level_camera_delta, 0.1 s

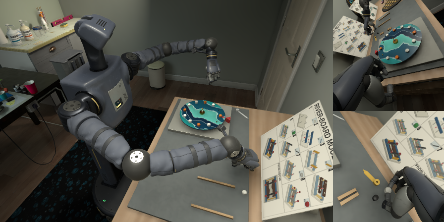R 284 706 472, -2 99 10, 98 0 20, 4, tips 18 33 106, 18 60 108, 6 44 64, -10 42 57, -22 41 52. L 228 613 991, 0 100 0, -3 0 100, 14, tips 18 -27 106, 17 -67 107, 7 -43 74, -10 -40 66, -21 -39 60. Base. Camera 742, -3 64 77, 100 5 0

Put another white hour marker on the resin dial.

R497469539500500500497t500502499i500497499m500500501r500500501l501500501 L500500500500500500499t500500500i500500500m500500500l500500500 B500500500
